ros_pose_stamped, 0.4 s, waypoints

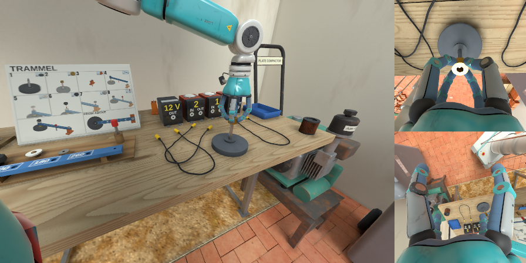R 422 -268 415, 0 0 -100, 0 100 0, 126, tips 0 -73 123, 72 0 123, 0 72 123, -72 0 123. L 548 195 112, 0 0 -100, 98 22 0, 22, tips 0 17 123, 18 0 122, 0 -18 123, -18 0 123. Base. Head 36 28. Camera 150 54 276, 71 52 -47, 59 -81 0
right_pose: {position: {x: 0.4216, y: -0.2680, z: 0.4154}, orientation: {x: 0.000, y: -1.000, z: -0.001, w: 0.001}}
right_gripper: {position: 0.1261}
right_thumb: {thumb_x: 0.0000, thumb_y: -0.0726, thumb_z: 0.1232}
right_index: {index_x: 0.0724, index_y: 0.0000, index_z: 0.1233}
right_middle: {middle_x: 0.0000, middle_y: 0.0724, middle_z: 0.1233}
right_ring: {ring_x: -0.0724, ring_y: 0.0000, ring_z: 0.1233}
left_pose: {position: {x: 0.5476, y: 0.1949, z: 0.1116}, orientation: {x: -0.624, y: -0.782, z: -0.001, w: 0.001}}
left_gripper: {position: 0.0221}
left_thumb: {thumb_x: 0.0000, thumb_y: 0.0171, thumb_z: 0.1226}
left_index: {index_x: 0.0176, index_y: 0.0000, index_z: 0.1225}
left_middle: {middle_x: 0.0000, middle_y: -0.0184, middle_z: 0.1226}
left_ring: {ring_x: -0.0180, ring_y: 0.0000, ring_z: 0.1228}
base: {forward: 0.0000, left: 0.0000, turn_left: 0.000}
head: {pan: 0.627, tilt: 0.489}

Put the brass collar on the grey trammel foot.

right_pose: {position: {x: 0.4215, y: -0.2680, z: 0.4154}, orientation: {x: 0.000, y: -1.000, z: -0.001, w: 0.001}}
left_pose: {position: {x: 0.5473, y: 0.1948, z: 0.1062}, orientation: {x: -0.624, y: -0.781, z: -0.001, w: 0.001}}
left_gripper: {position: 0.0073}
left_thumb: {thumb_x: 0.0000, thumb_y: 0.0032, thumb_z: 0.1151}
left_index: {index_x: -0.0027, index_y: 0.0000, index_z: 0.1111}
left_middle: {middle_x: 0.0000, middle_y: 0.0028, middle_z: 0.1113}
left_ring: {ring_x: 0.0030, ring_y: 0.0000, ring_z: 0.1114}
